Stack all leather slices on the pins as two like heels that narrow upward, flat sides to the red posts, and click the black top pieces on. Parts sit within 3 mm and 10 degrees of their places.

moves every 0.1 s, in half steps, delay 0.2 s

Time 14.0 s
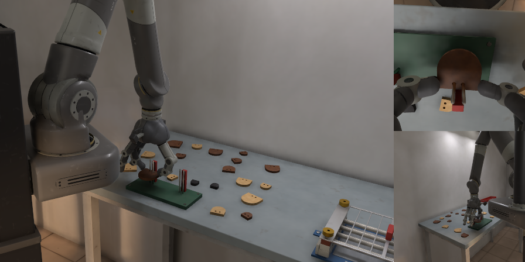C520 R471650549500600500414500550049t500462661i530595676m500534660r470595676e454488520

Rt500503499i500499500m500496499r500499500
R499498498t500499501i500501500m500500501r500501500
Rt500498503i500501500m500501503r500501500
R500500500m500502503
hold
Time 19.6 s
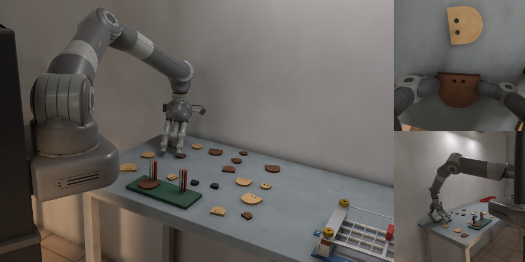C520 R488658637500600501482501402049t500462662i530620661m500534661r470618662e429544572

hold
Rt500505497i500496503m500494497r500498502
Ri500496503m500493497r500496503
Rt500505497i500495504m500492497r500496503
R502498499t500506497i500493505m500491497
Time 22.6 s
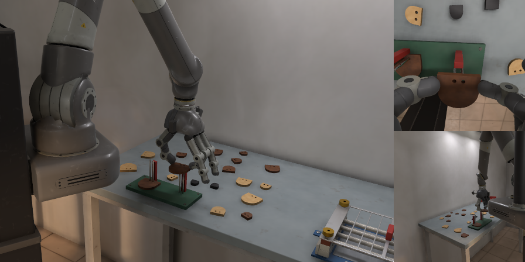C520 R495635535500600500586500449049t500462661i530595676m500535661r470596676e443483516

R500502500
R500508500500498500500
R500512500
R500512500
R498512501
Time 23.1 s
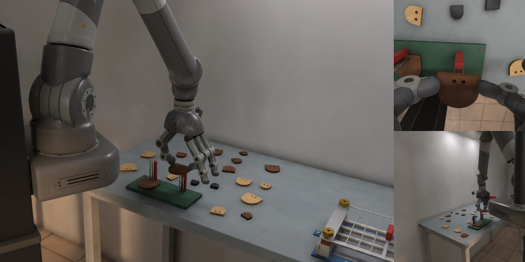C520 R495636535500600500586500450049t500462661i530595676m500535661r470596676e444484517

R500514500
hold
R500502500
hold
hold
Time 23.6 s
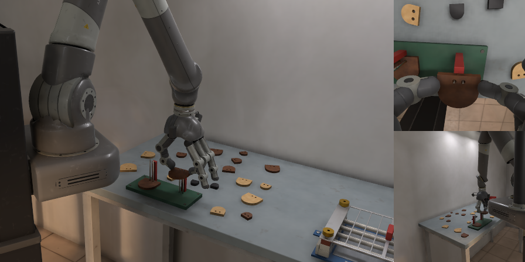C520 R495639535500600500587500450049t500462661i530595676m500535661r470596676e446485519

R500530500
R500562500
R503574501
R500568500
R500544500
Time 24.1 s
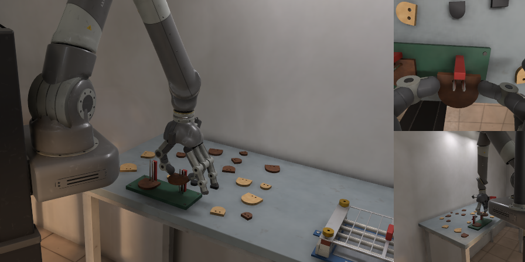C520 R495646535500600500587500450049t500462661i530595676m500535661r470596676e451489524

R500520500t500509496m500488496r500499500
R500502500t500503499m500496499
R500498500t500499501m500500501r500501500
Rt500498503m500502503r500501500
hold
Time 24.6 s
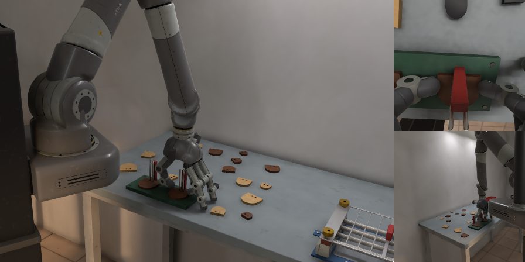C520 R495656535500600500587500450049t500462660i530595676m500535661r470595676e460495528

hold
hold
R500478500t500501499m500498498
R500452500t500501498
R500420500t500501497i500511494m500499499r500510494
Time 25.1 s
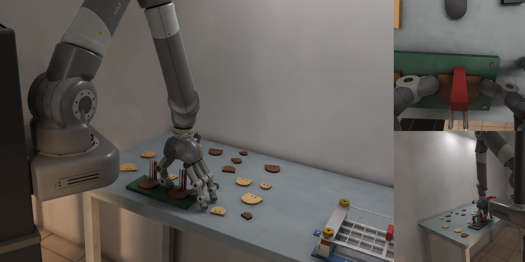C520 R495655535500600500587500450053t500460664i530595676m500537664r470597676e460494528

R509400499i500519489r500516491
R539412500498504501500i500520488r500516490
R576444501498510501500i500518488r500515489
R610484504498512501500i500512491r500512491
R624514504498514501500i500508494r500510492e567548561
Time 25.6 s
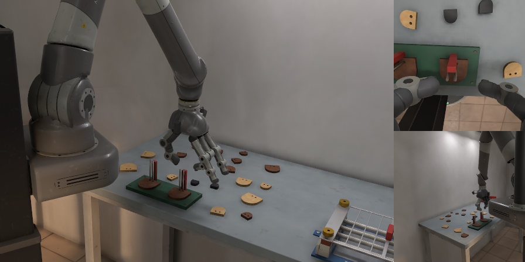C520 R500634535500600501585500448050t500461660i530613666m500535662r470612667e445485517

R626532503500516500500i500504496r500506495
R624542504499516498500i500502498
R620550502499514498500r500503497
R612556503501514497500
R586554501503510498500i500503497
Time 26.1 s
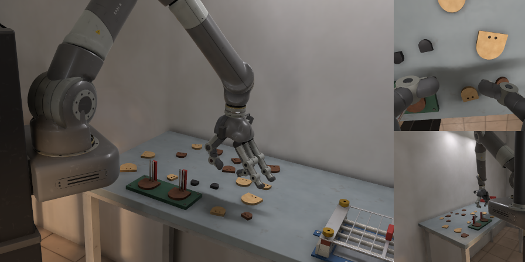C520 R534640536499600499577500437051t500461660i530621660m500535662r470622660e463497530

R556544500i500503497r500504496
R527524501501502497500i500503497
R508506502t500501500i500503497
Ri500503497r500503497
Ri500503497
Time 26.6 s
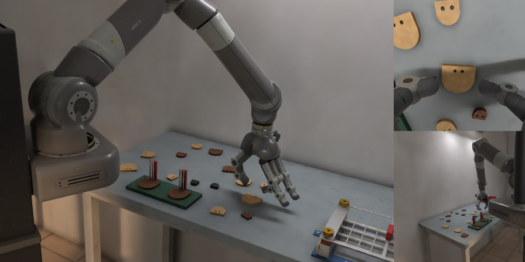C520 R550651537499600500573500432051t500461660i530619662m500535662r470622660e480513536

R500504500i500503497
R498518501
R497530499i500505496
R497530499
R498524501r500503497
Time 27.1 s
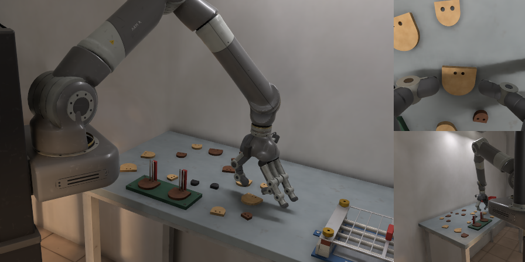C520 R550653537500600500573500432050t500462660i530616665m500535662r470621660e480513536

R500518500i500505496
R502516499t500504498i500505496m500497498r500504496
R500512500t500505498m500496498
R500508500m500496498
Rt500499500m500499500r500504496
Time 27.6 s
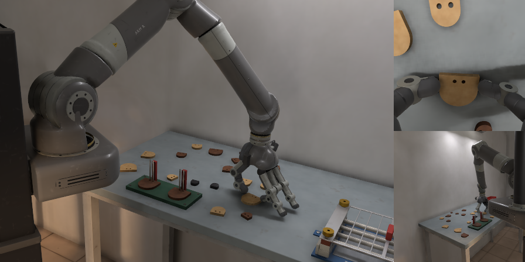C520 R550659537500600500573500432047t500464660i530623658m500534661r470620661e483517537

Rt500501500i500499500m500496500r500502498
Rt500502500i500498502r500501499
Ri500498502m500497500r500501499
Rr500501499
hold
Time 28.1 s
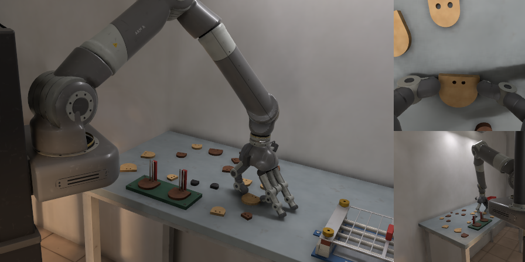C520 R550659537500600500573500432046t500463659i530619662m500533661r470618663e484517537

R497500499
R497486499i500499501r500502498
R496466501t500504498m500495498
R483434500500496500500t500504497m500494497
R463412499500492500500t500505497i500498501m500493497r500503498
R438410499500490500500i500498502m500492497r500503498
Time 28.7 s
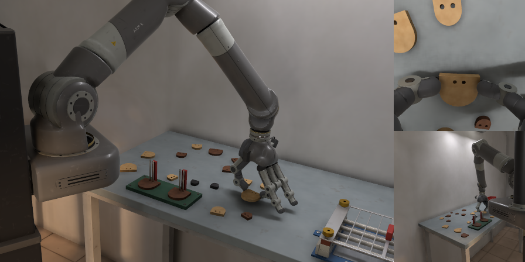C520 R549654537500600500573500432046t500464659i530619662m500533661r470614666e482515536

R417420497500490500500m500491497r500502498
R401438498498488501500t500506497i500495504m500490496
R391454498499486503500i500496503r500499501
R387470498499488503500t500507497m500489495r500494504
R384484498498488501500
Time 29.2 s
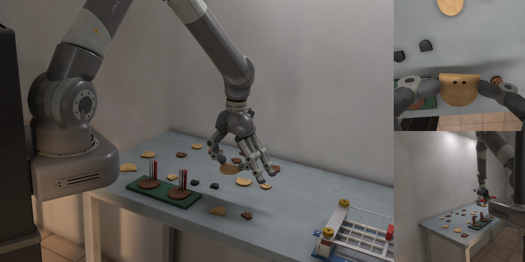C520 R529633536501600500580499440046t500464658i530615665m500534661r470615665e462495528

R386500497498488501500t500508497i500497502m500487495r500496503
R391512498499490503500i500496503m500486495r500495503
R420524497499494503500
R454530498498496501500t500509496i500496502m500485494r500497502
R480520499t500510496i500499501m500484493r500496502
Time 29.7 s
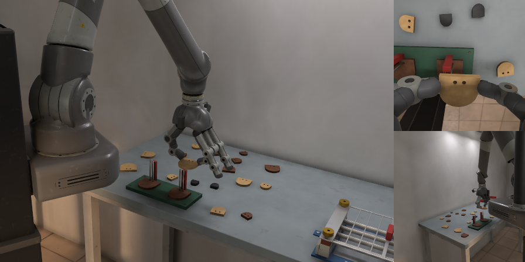C520 R499632536501600501586500449046t500464658i530611668m500534660r470608670e444484515

Ri500498501m500483493r500495503
Ri500496502
Ri500497502r500496502
Ri500496502
R501506502i500496502
